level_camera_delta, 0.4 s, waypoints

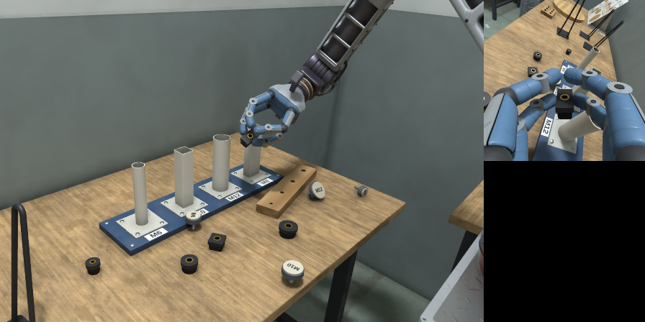R 41 311 787, -64 38 -66, -76 -45 47, 2, tips 18 -10 144, 18 8 143, -18 17 146, -18 -17 146. Base. Camera 1261, 2 44 90, 100 -6 0

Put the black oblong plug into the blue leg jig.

R506483595444511493498t500505497i500492496m500482492r500518493 B500500500
